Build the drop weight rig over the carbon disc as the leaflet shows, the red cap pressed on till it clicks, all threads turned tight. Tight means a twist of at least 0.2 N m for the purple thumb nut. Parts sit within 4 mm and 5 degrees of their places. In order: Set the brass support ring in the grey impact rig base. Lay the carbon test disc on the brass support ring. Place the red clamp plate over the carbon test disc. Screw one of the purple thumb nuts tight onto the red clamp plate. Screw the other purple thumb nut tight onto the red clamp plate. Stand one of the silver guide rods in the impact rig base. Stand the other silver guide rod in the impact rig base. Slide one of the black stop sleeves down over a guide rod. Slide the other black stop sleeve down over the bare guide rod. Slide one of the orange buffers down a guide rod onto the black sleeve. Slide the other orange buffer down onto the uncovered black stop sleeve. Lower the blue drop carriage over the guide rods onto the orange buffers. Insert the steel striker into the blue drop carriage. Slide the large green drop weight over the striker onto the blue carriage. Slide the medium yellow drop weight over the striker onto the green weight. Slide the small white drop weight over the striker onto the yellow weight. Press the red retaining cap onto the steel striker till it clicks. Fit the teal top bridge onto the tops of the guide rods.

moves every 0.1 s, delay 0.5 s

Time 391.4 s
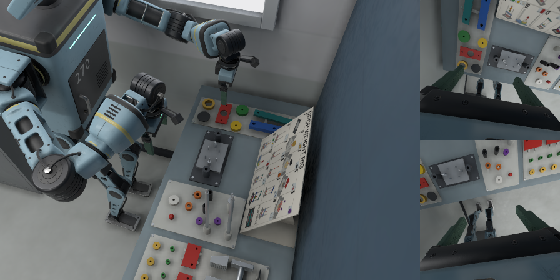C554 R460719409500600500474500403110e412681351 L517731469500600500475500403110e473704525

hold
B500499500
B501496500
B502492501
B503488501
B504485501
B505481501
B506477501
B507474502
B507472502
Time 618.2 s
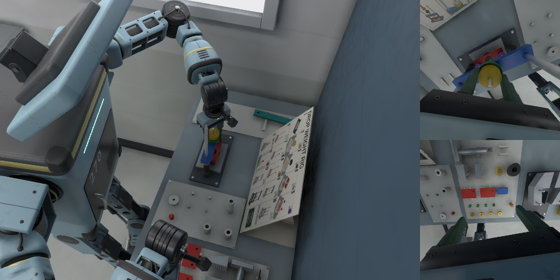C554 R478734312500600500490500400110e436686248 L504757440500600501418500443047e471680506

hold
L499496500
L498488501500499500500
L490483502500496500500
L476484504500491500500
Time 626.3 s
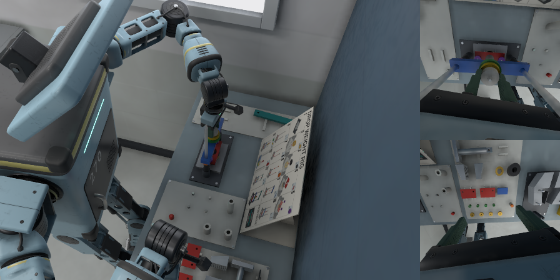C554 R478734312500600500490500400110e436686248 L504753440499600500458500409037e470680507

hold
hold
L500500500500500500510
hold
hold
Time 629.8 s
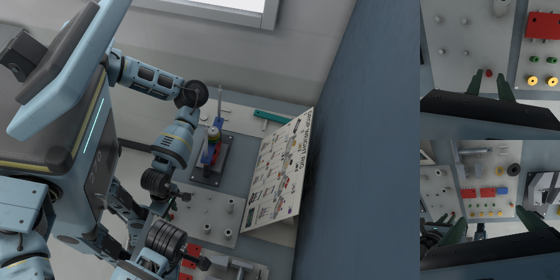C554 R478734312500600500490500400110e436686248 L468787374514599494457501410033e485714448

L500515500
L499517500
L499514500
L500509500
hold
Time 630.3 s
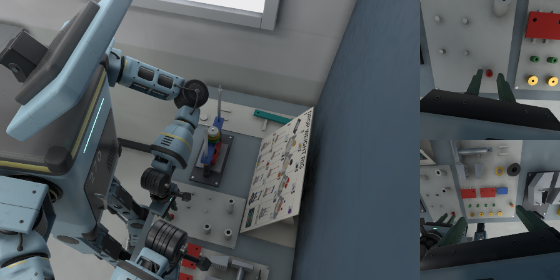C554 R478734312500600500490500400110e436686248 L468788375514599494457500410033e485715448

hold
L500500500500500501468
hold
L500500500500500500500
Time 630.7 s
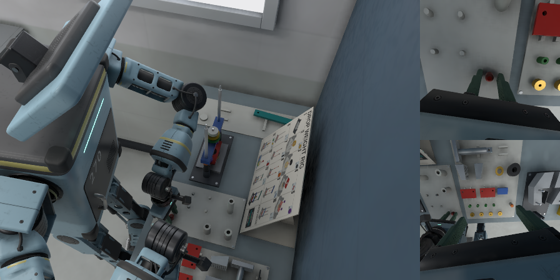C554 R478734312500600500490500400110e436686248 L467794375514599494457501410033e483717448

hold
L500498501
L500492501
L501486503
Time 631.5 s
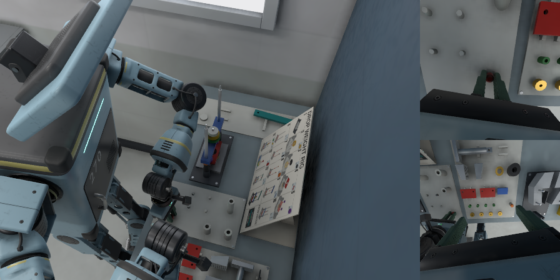C554 R478734312500600500490500400110e436686248 L467794375514599494457500410017e483718448

L512476545e499476549
L513477546e495475549
L514477545e492474549
L514477544e487473549
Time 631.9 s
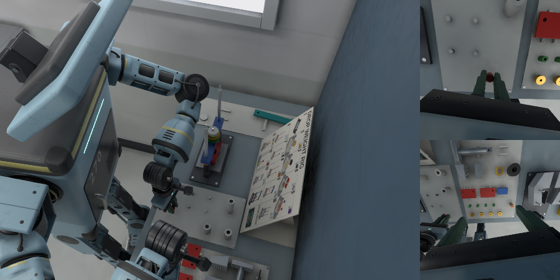C554 R478734312500600500490500400110e436686248 L470784384514599494457500410017e486711458

L516477543e483472547
L518475543
L519474541
L520470538
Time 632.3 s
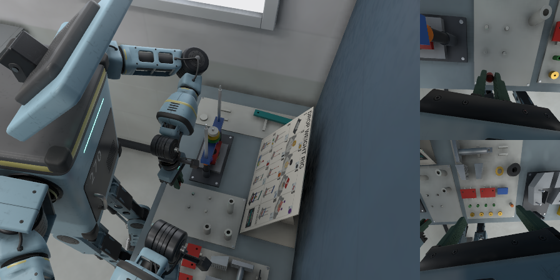C554 R478734312500600500490500400110e436686248 L475774404514599493457500410017e484700480

L522467533
L523464527
L528465522
L532468518e490481509
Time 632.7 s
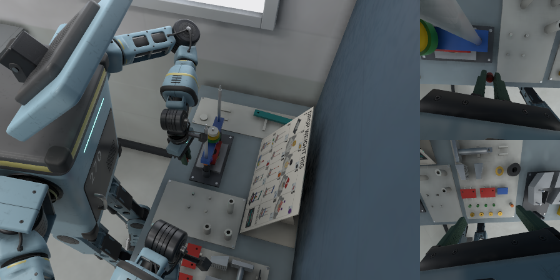C554 R478734312500600500490500400110e436686248 L482763422514599493457500410017e475688500

L532480515e496487504
L527492512e499494501
L518503508
L510506504
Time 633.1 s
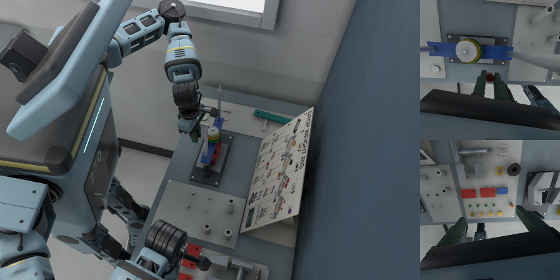C554 R478734312500600500490500400110e436686248 L491750433513599493457500410017e467681509

hold
L500503500
hold
hold
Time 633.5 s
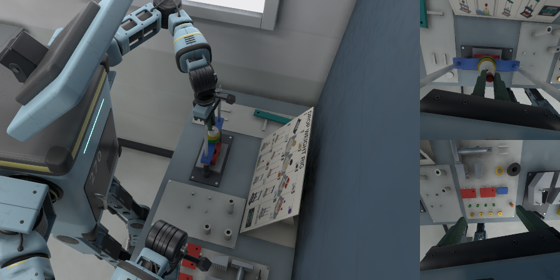C554 R478734312500600500490500400110e436686248 L504744439513599493457500410017e465675512

L500500500
hold
hold
hold
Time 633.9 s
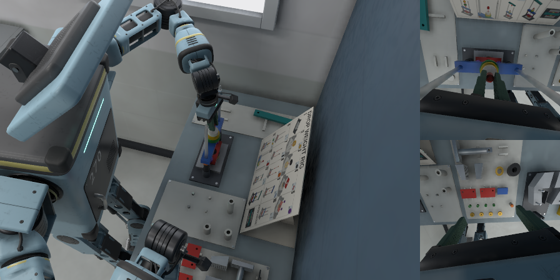C554 R478734312500600500490500400110e436686248 L505745440514599494457500410017e465676512

L500501500
L500503500
L500505500
L500506500
L500506500
L500506500
L500506500
L500504500
hold
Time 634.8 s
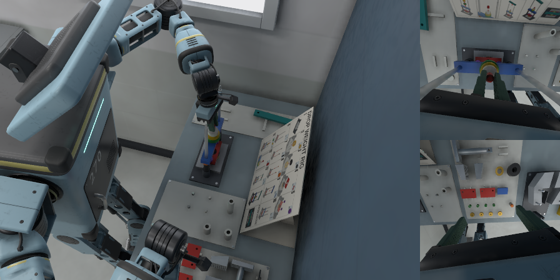C554 R478734312500600500490500400110e436686248 L505746440513599494457500410017e465676511

hold
L500506500
L500510500
L499513501
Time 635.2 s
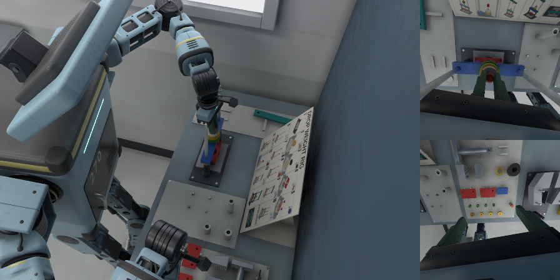C554 R478734312500600500490500400110e436686248 L505749440514599493457500410017e465677511

L499516501
hold
hold
L499508501
L499504501
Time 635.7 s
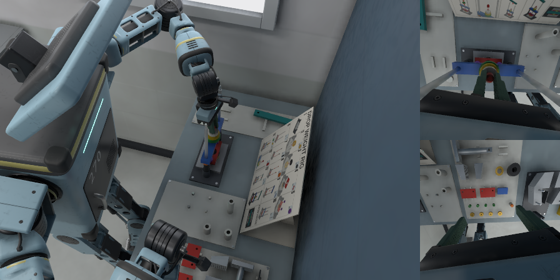C554 R478734312500600500490500400110e436686248 L505749439514599494457500410017e465678511

L500500501
L500497501
hold
hold
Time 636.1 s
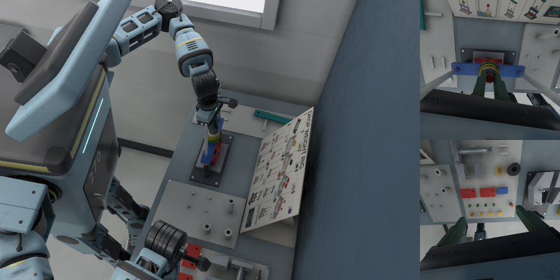C554 R478734312500600500490500400110e436686248 L505750439514599493457500409017e465678511

hold
hold
hold
L499499500
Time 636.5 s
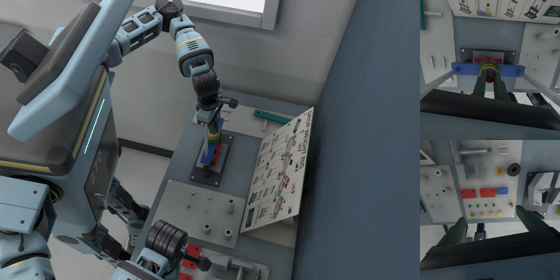C554 R478734312500600500490500400110e436686248 L505750440513599494457500410017e465678511

L499500500500500500510
L499500500500500500509
hold
hold
L500500500
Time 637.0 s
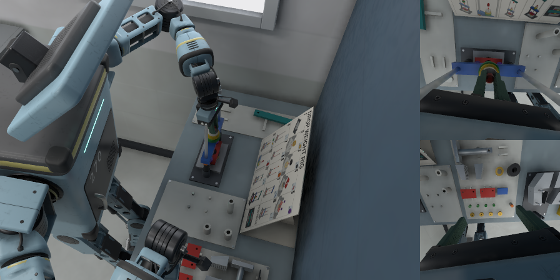C554 R478734312500600499490500400110e436686248 L505750440513599493457500410017e465678511

L500492500
L501482500
L504471502
L510463506e497483502
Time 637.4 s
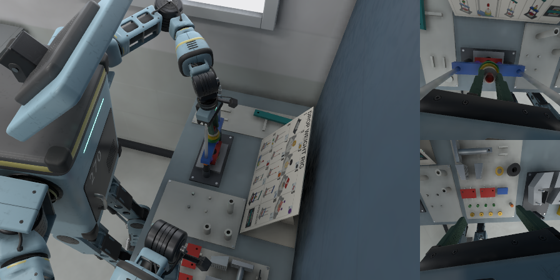C554 R478734312500600500490500400110e436686248 L505749440514599493457500410026e465678511

L520465512500501500500
L530474518500502500518
L537488525500502499500
L540499530499502498500
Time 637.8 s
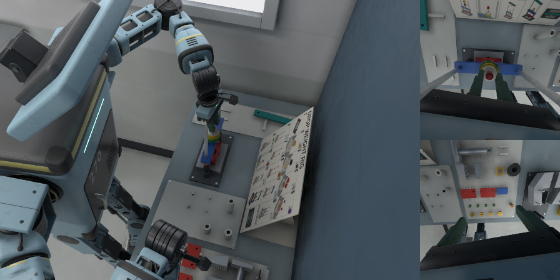C554 R478734312500600500490500400110e436686248 L505744440514599493457500410026e465677512

L538511533499502498500
L535518534499501497500
L532525533499501497500
L530529532499500497500e500508500
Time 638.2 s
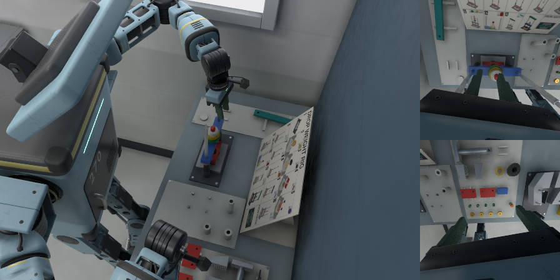C554 R478734312500600500490500400110e436686248 L515731446514599493456500410040e463671513

L529533529499499497500
L528536526498499496500
L527539523498498495500
L528540522498497495500
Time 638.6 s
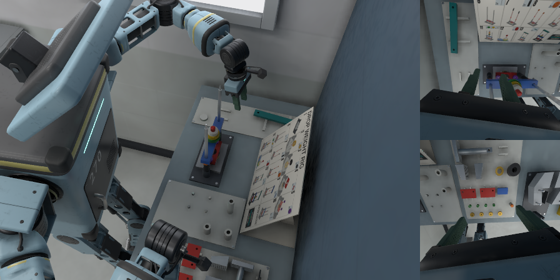C554 R478734312500600500490500400110e436686248 L531736460517598491454500411044e462674513

L528540520498497495500
L528541518497497494500
L528541517497496492500e512522484
L528541518497496492500e512524481
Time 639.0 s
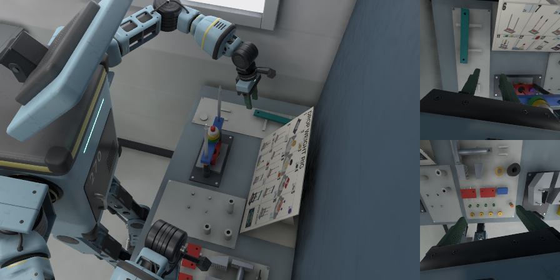C554 R478734312500600500490500400110e436686248 L543751472521597488454499411044e464679512

L527537517497496492500
L524534515497496492500
L519525511497497493500
L512516506498498495500
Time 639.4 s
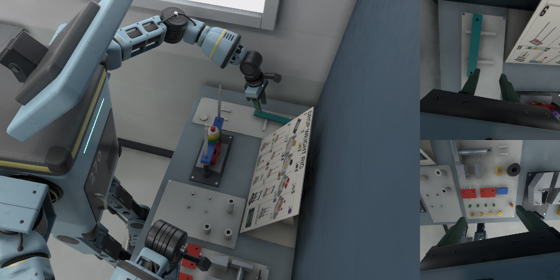C554 R478734312500600500490500400110e436686248 L555768481529595486458499409044e468687507

L506508502
L503503500
hold
hold
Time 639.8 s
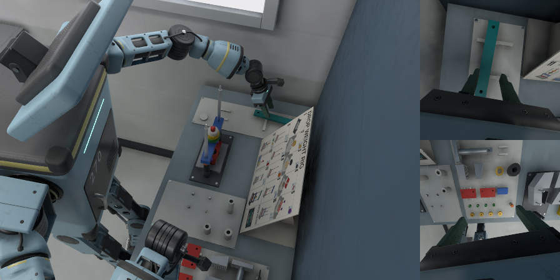C554 R478734313500600499490500400110e436686248 L566784489541590484464500407044e474701497

hold
L499507500
L499513500500499500500
L500515499
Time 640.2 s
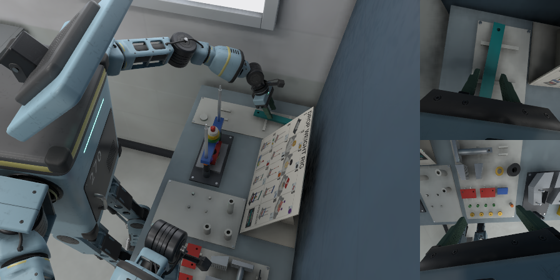C554 R478734312500600500490500400110e436686248 L568786490543589483464500407044e475704494

L501512500
hold
L500502500
hold
L500501500500500500474
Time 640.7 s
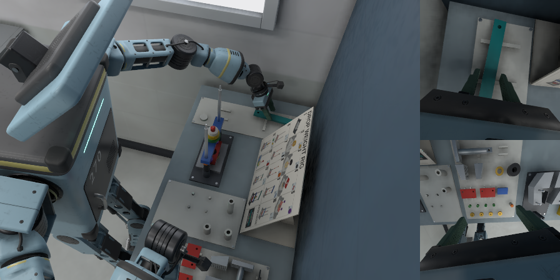C554 R478734312500600500490500400110e436686248 L568789489543589484465500406044e475707491

hold
hold
hold
hold
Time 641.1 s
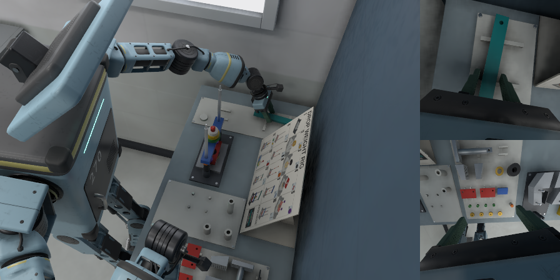C554 R478734312500600500490500400110e436686248 L568792489543589484465500406044e476708490

hold
L500498500
L500491500500501500500
L499480500500503500500
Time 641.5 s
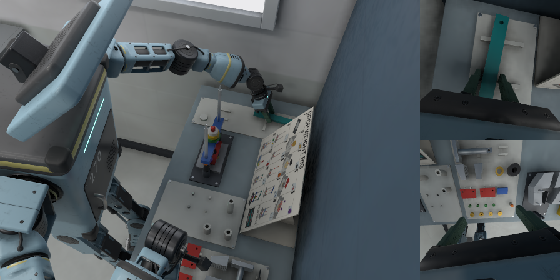C554 R478734312500600500490500400110e436686248 L568792490543589484465500406033e476708489

L495467501500508499500
L489458501500513499500
L480455502499517500500e481471535
L472455501499519500500
